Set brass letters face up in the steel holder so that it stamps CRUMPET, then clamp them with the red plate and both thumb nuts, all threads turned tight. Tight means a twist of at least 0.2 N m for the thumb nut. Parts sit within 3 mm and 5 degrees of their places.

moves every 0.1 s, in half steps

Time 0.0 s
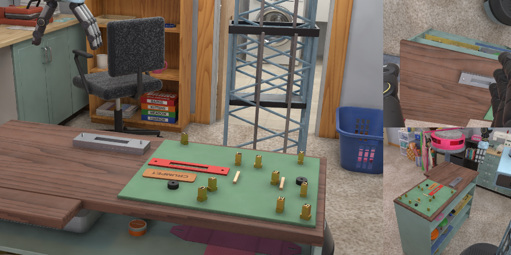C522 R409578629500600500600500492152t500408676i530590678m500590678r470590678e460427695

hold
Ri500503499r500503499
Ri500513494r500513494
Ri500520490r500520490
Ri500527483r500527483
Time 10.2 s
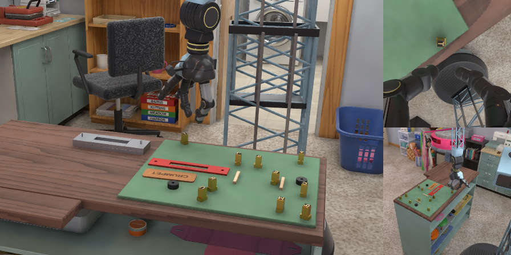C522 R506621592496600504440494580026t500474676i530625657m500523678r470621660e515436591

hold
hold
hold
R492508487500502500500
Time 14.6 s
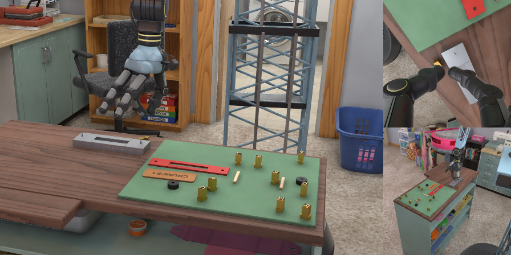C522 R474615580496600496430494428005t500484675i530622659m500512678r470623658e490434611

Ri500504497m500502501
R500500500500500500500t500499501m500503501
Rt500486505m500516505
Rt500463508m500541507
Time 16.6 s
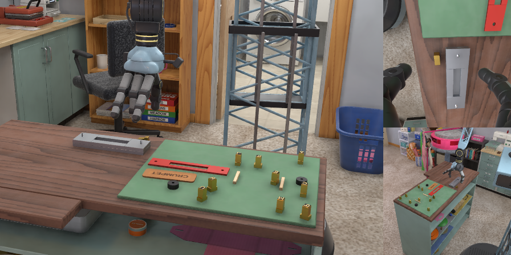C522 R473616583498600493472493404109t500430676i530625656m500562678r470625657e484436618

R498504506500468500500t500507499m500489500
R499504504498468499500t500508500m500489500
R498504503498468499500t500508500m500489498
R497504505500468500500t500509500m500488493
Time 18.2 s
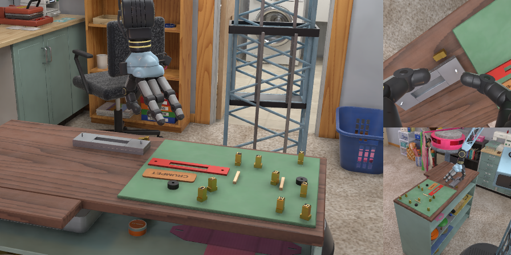C522 R471621586506600494566491426045t500463660i530624657m500531660r470620661e464448643

R499506502498468499500t500503498i500499502m500496498r500502498
R499506502500468500500t500501498i500500501m500501500r500505496
R500506500500468500500t500500499m500500501
R499506502498468499500t500502498i500499501m500498500r500502498
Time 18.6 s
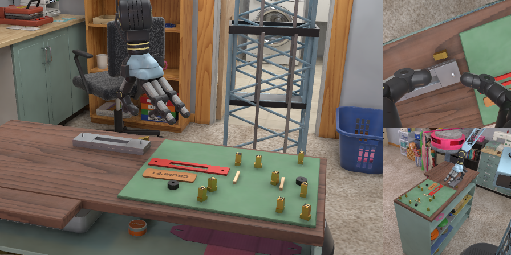C522 R471622586508600495583491444043t500464658i530624658m500530660r470622659e462453648

R499506502498468499500t500504498i500494505m500494498r500497503e487524523
R500506500500468500500t500501499i500495504m500503500r500497502
R500506500500468500500t500501500i500503497m500504501r500505496
R500508500498468499500
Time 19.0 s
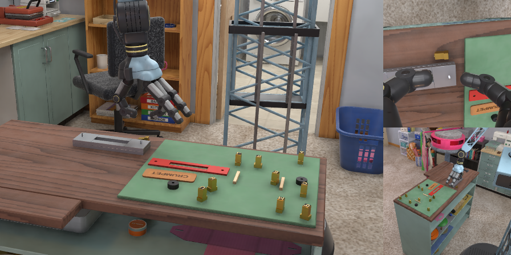C522 R471623587510599497594490467041t500466657i530622660m500531660r470622660e459457652

R499514504500472500500e492528512
R499524502500482500500
R500530500
R502530501
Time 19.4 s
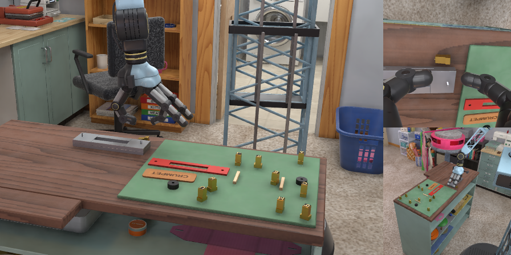C522 R471629587510599498597490477042t500466658i530625657m500531660r470625657e458463653

R500524500499500502500
R500518500
R500514500
hold
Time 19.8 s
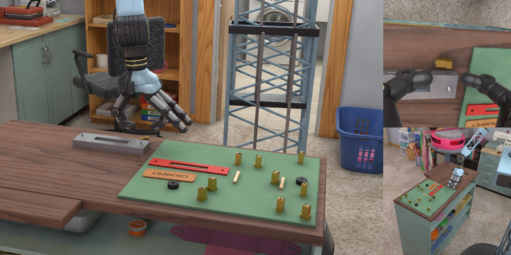C522 R471633587510600498597490478042t500466658i530625657m500531660r470625657e458467652

hold
hold
hold
R501522506
R499542512
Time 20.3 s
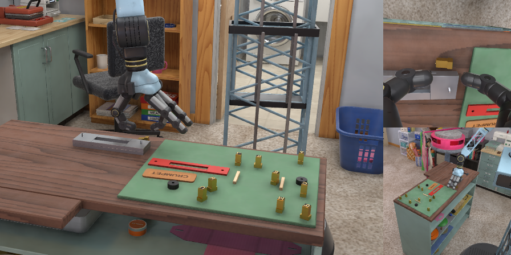C522 R471634588510600498597490478042t500466658i530625657m500531660r470625657e458468651

R499546509500498500500
R499534502e498534499
R502520501
hold
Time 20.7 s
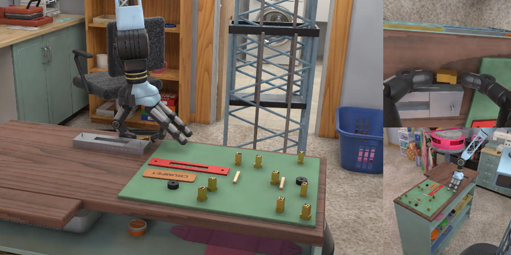C522 R471642589510599498597490478042t500466658i530625657m500531660r470625657e458475651

hold
hold
R500500500t500503500m500498500
R500502500t500506500m500495500
Rt500509500m500492500
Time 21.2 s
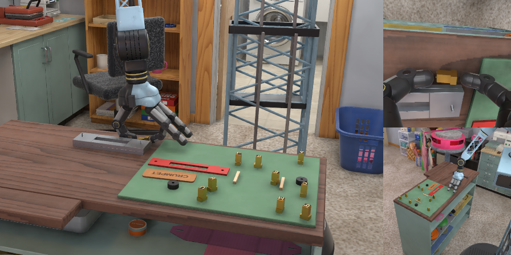C522 R471642589510600498597490478037t500469658i530625657m500529660r470625657e458475651

Rt500511500m500490500
Rt500499500i500499501m500499499r500499500
Rt500500499i500496504m500496498r500496503
Rt500502497i500493506m500491495r500493506
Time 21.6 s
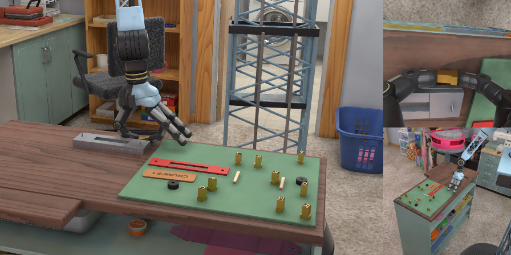C522 R471642589510600498597490478029t500473658i530624658m500525660r470623658e458475651

Rt500505497i500493506m500490495r500492506
R500496500t500507497i500492506m500490496r500492506
R500490500i500492506r500492506
R500484500t500507498i500492506r500492505
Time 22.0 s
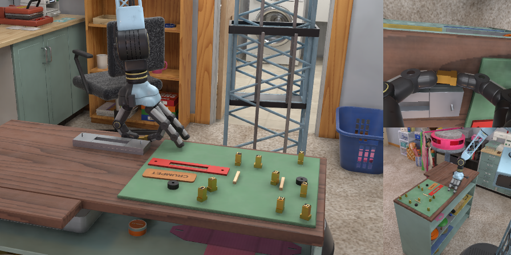C522 R471642589510600498597490478026t500474657i530614665m500523659r470613666e458474651

R500482500i500492505m500490497r500492505
R500488500i500492505r500492505
Ri500493504m500489496r500492505
Ri500493504r500492504
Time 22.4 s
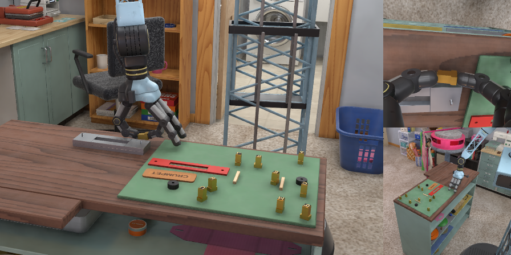C522 R471639589510600498597490478026t500474657i530605672m500523660r470603672e458472651

Rt500507497r500492504
Ri500506497r500507496
Rr500508496
Ri500507495
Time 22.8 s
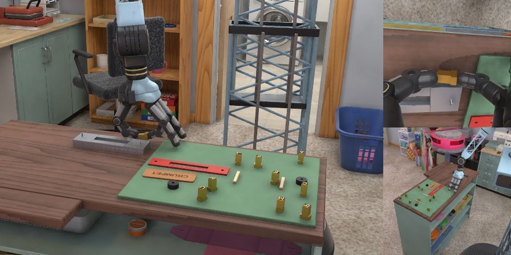C522 R471639589510600498597490478026t500474657i530608671m500523660r470604671e458472651

Ri500503498r500507495
Ri500504497r500507495
Ri500507495r500507495
Ri500504497r500507495
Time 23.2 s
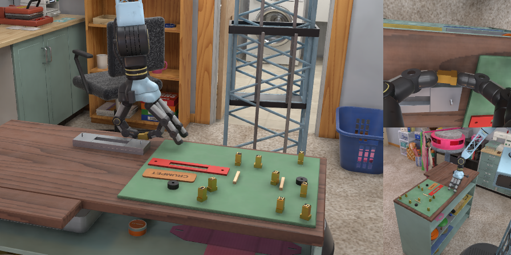C522 R471639589510600498597490478026t500474657i530612667m500523660r470612666e458472651

Ri500505496r500507495
hold
hold
R503484499
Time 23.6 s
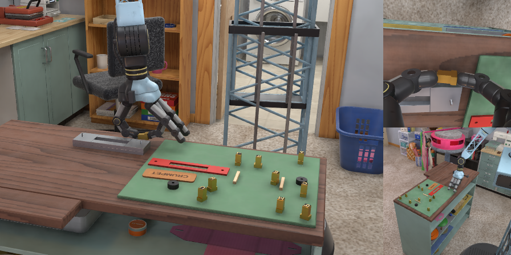C522 R471639589510600498597490478026t500474657i530617664m500523660r470618662e458472651

R506470499500504500500
R519466493500516500500
R534474489500532500500e511466476
R536486486501546498500e517466463
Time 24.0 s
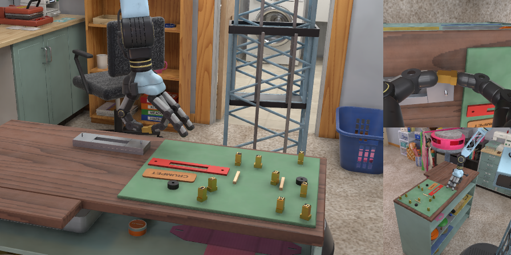C522 R475633587509600496594490466026t500474657i530617663m500523660r470619662e460465648

R533496491501556498500e525468449
R527498492500558500500e531468439
R527500492500556500500e535470437
R523498491501552498500e541470431
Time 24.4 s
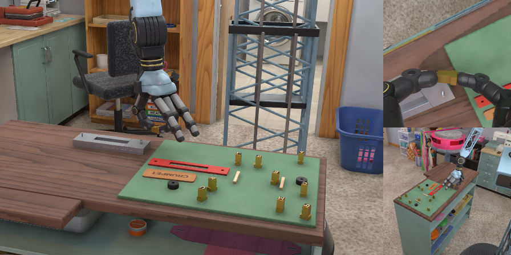C522 R481633585507599493571490430026t500474657i530617663m500523660r470619662e466458635

R523498494501548498500e550468425
R521498495502544501500e560468418
R519500496502536501500e562478419
R515500496500530500500e571478415
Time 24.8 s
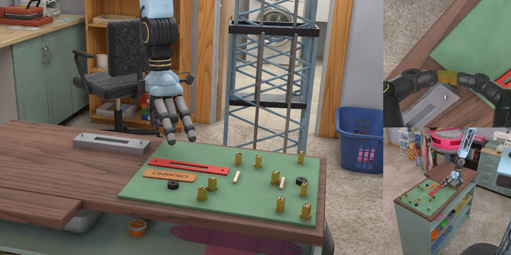C522 R485632583505599491544490411026t500474657i530617663m500523660r470619662e479451618

R514502497500528500500e580484414
R515500496502528501500e580488421
R517498492502538501500e577494429
R523498491502550501500e579496433
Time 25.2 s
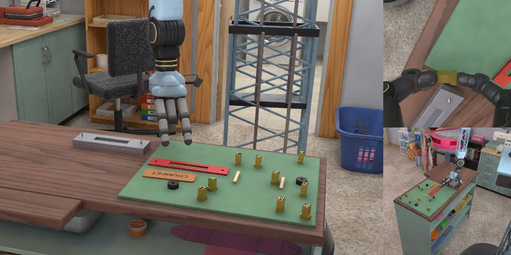C522 R489632582503599490521490403026t500474657i530617663m500523660r470619662e495449601

R526500491502558501500e572498443
R528498490502560501500e563500453
R527498492502560501500e555502462
R527500492500558500500e552500465
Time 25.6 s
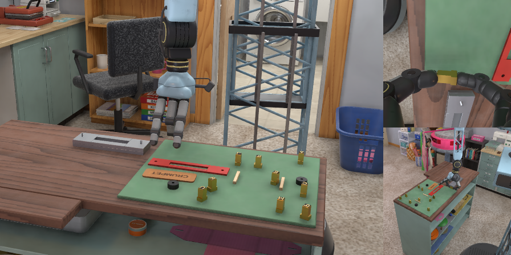C522 R494632580498600491476490403026t500474657i530617663m500523660r470619662e508449591

R528500490499558502500e550504469
R529500488501560503500e544500474
R528500490502560501500e543504476
R529502488500558500500
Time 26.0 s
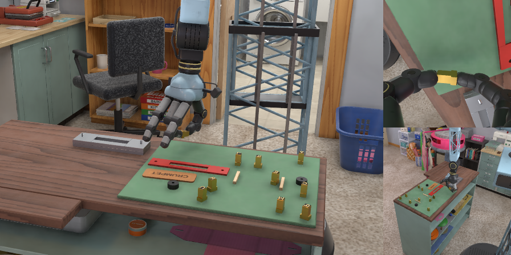C522 R500633578493600492435490425026t500474657i530617663m500523660r470619662e517449586

R526512491500546500500
R521520495500532500500
R512516496500516500500
hold
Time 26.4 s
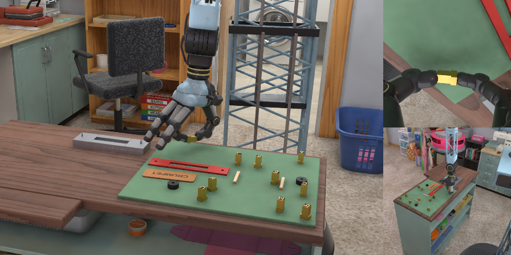C522 R505636576492600494418490444026t500474657i530617663m500523660r470619662e523452582

R500500500500500500500
hold
hold
R500502500
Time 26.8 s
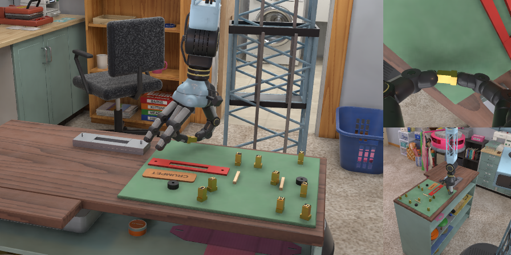C522 R505636576492600494418490444026t500474657i530617663m500523660r470619662e523452582

R500508500
R500510500
R500510500
R500510500
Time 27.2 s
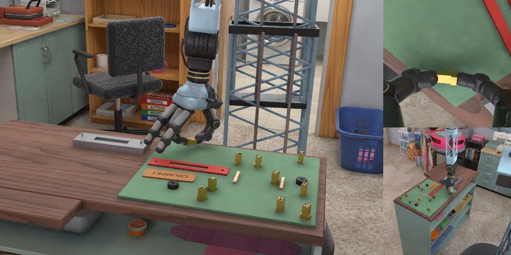C522 R505638576492600494418490444026t500474657i530617663m500523660r470619662e523454582

R502510501
R500510500
R500508500
R500506500
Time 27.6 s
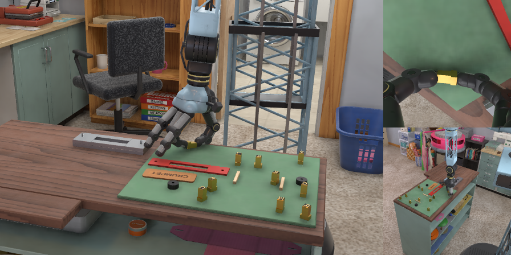C522 R505640576492600494418490444026t500474657i530617663m500523660r470619662e523456581

R500504500
hold
R500500500500502500500
hold
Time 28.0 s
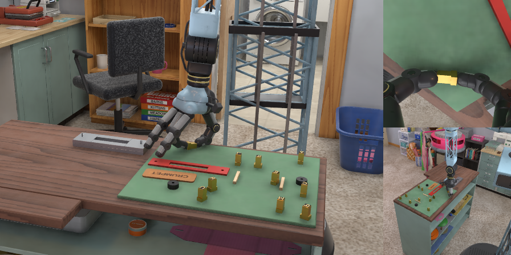C522 R505640576492600494417490445026t500474657i530617663m500523660r470619662e523457581

hold
Rt500505498i500505496m500492497r500503498
Rt500501499i500501499m500498499r500501499
Rt500499500i500499501m500500501r500499501
Rm500501500
Rt500499500
R500500500t500499500m500501500
Rt500496500m500503499
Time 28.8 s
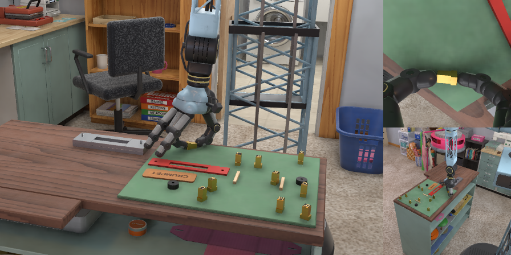C522 R505640576492600494417490445030t500472657i530617663m500525660r470619662e523457581

R500498500500496500500t500493500i500502498m500506499r500502498
R500490500503474502500i500505496m500505500r500504497
R500484500506448506500t500497501i500506495r500505496
R502484501506434509500t500500501i500505496
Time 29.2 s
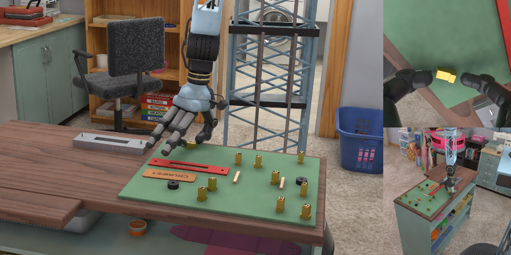C522 R505638576490599495435490425041t500466657i530623659m500530660r470623658e526455580

R503486502506432509500
R502486501504430508500i500501499r500501499
R500486500503430509500r500501499e576504474
R502488501502430511500e592512470
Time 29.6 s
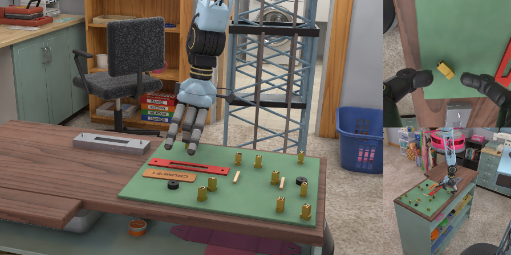C522 R505635576487599491484489402040t500467658i530623659m500530660r470624657e539455575

R503488502502430511500i500502498e605522469
R502488501499430512500e610532473
R502486501498432511500e609538477
R505486503496436509500i500503497e598540484
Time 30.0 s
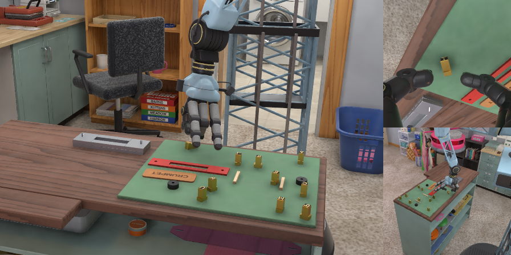C522 R506632576487598484537490407040t500467658i530623659m500530660r470624657e561460570

R508486503496444509500e582536490
R505494503497466508500e551530496
hold
R500500500500500500500
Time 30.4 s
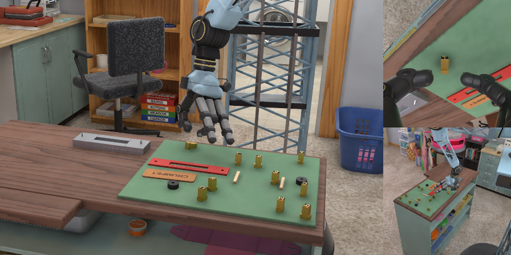C522 R507631577487597479556490418040t500467658i530623659m500530660r470624657e572466568

R500500500
hold
hold
hold
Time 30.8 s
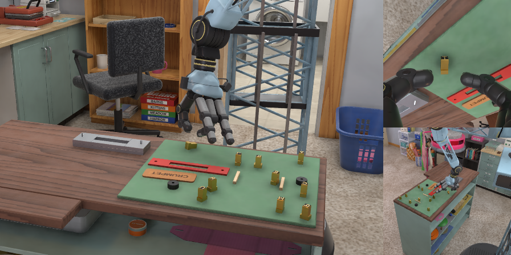C522 R507631577487597480555490417040t500467658i530623659m500530660r470624657e571465568

R498520499493502510500t500504500i500502498m500497500
R496540499485502522500t500505500m500495500
R500546500482504527500t500505500
R502540501483504525500t500504500m500496500
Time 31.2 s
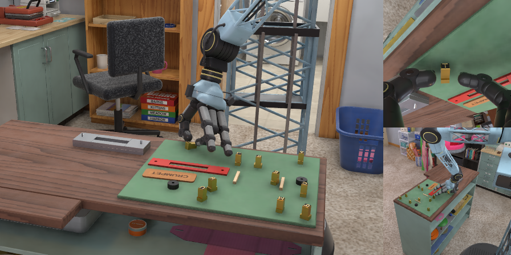C522 R506638576474592471555490417031t500472658i530622660m500526660r470624657e586480568

R498524503489502517500t500500499i500502498m500498499r500499501
Rt500499500i500503497m500499500r500501500
hold
Rt500500501i500503497m500497499r500498502
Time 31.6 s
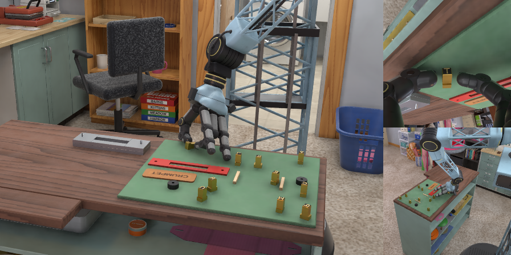C522 R506640576469590468555490417028t500473657i530621661m500525660r470625657e595489570

Rt500502500i500498501m500493498r500494506
Rt500504499i500495504m500491497r500491508
R500504500t500505498i500493505m500492497r500492507
Rt500505498i500494505m500494498r500492506
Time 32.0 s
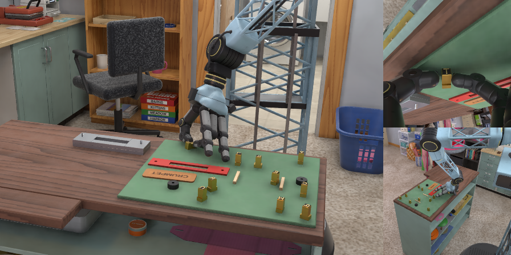C522 R506640576469590468555489417015t500477656i530615665m500516656r470616664e595489570

Rt500505499i500494505m500495499r500492505
Rt500504500i500494504m500496500r500495504
Rt500504500m500496500
Rt500505499i500494504m500495499r500502499
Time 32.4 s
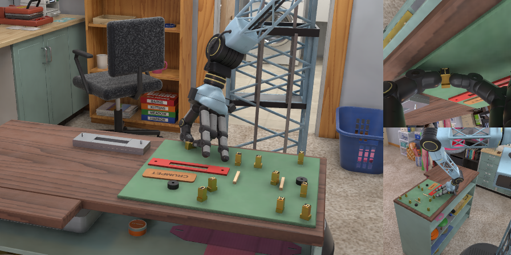C522 R506640576470589467555488417010t500480656i530612667m500513657r470608670e594489570

Rt500505499m500494499
Rt500505499m500494498
R499504502t500505498m500493497
R499500502t500506498
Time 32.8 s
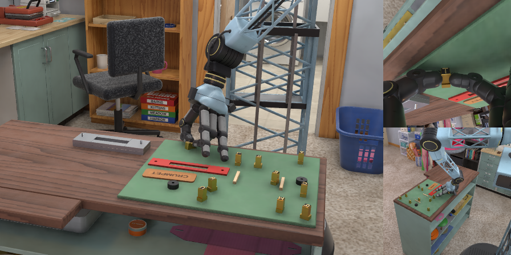C522 R506640576470590467555488417009t500481657i530611668m500513658r470607671e594489570

R498494503m500492497
R498488503
R499482502
R500478500e518488502
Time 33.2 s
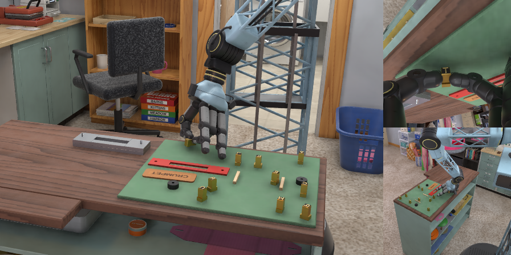C522 R506637577469590468555489417009t500481657i530604673m500513659r470607671e594487570

R500478500t500504498i500503498m500494497r500501499e512484501
R500486500t500502499i500505497m500496499r500502499
Ri500507496r500504497
Ri500507495r500506496
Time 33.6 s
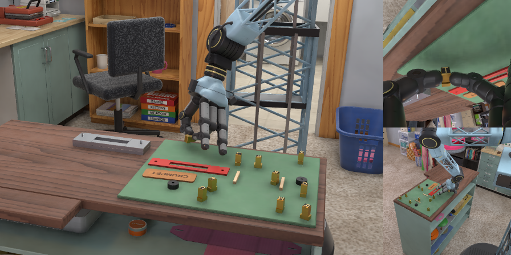C522 R506634577469590468555490417009t500481658i530607671m500513659r470606672e596484570

hold
Ri500503498r500503498
Ri500503498r500502498
Rr500502498
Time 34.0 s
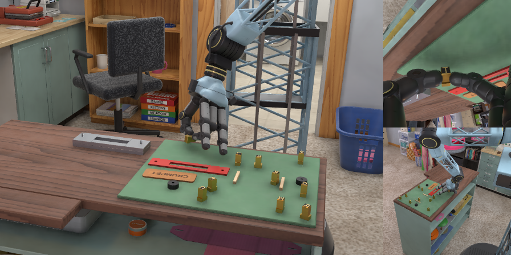C522 R506634576469590468555490417009t500481658i530608670m500513659r470607671e596484570

Rr500503498
Rr500503498
hold
Rr500503498
hold
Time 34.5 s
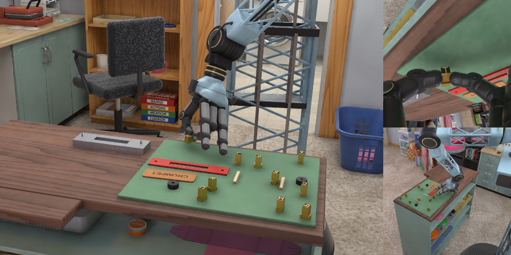C522 R506634576469590468555490417009t500481658i530608670m500513659r470608671e596484570

hold
hold
R500492500506516492500
R501486498510534482500
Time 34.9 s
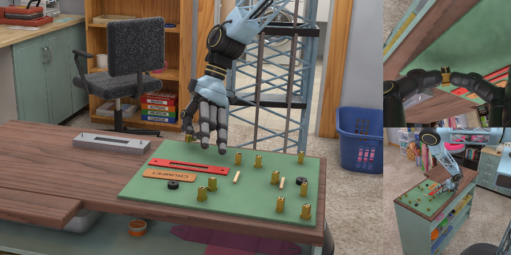C522 R506633577470591473547490413009t500481658i530608671m500513659r470610669e593481569

R499484494508542477500e400402491
R497486498510546475500e395414499
R499488497509548472500e380418506
R498488496506548470500e362422516
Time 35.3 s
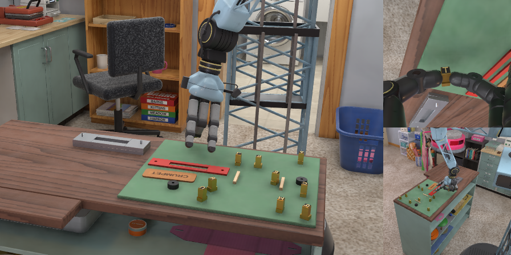C522 R506631576481597487513489401009t500481658i530608671m500513659r470610669e571463569

R496488499503548471500e350430526
R497488498498548470500e348440535
R497488498496548471500e366456538
R496488499495548472500e381466540
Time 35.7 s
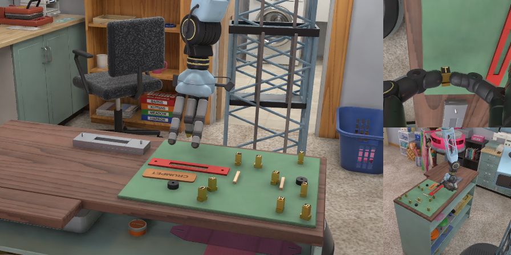C522 R506629576496599489475488404009t500481658i530608671m500513659r470610669e544451574

R497490501492548473500e386472544
R498490503487548472500e384480550
R498490503485548473500e397486549
R499490504483548474500e407492548
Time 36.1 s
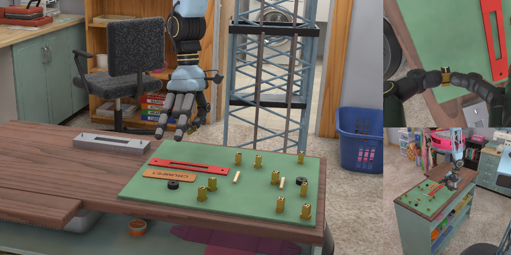C522 R505627576509597479441488420009t500481658i530608671m500513659r470610669e522447584

R501490503482548476500e412498549
R499490502480548479500e425504543
R501492503478548483500
R501494503477546484500
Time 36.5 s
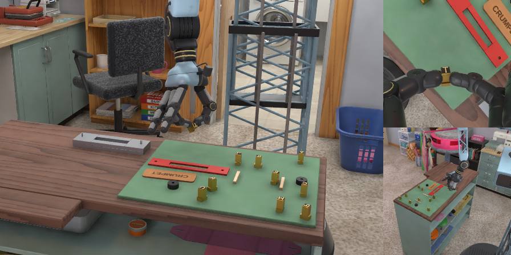C522 R505625576512591461415489449009t500481658i530608671m500513659r470610669e508447592

R501496503476546486500
R497498501473548489500
R499504502471548493500
R502510501470548494500e472560510
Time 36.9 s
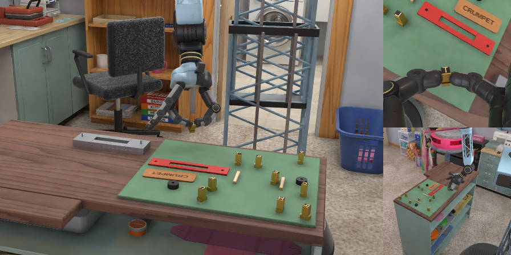C522 R505625576501581441402489484009t500481658i530608671m500513659r470610669e499454597

R503510502471548497500
R503512502471548500500
R505512503472548503500
R505512503472548505500
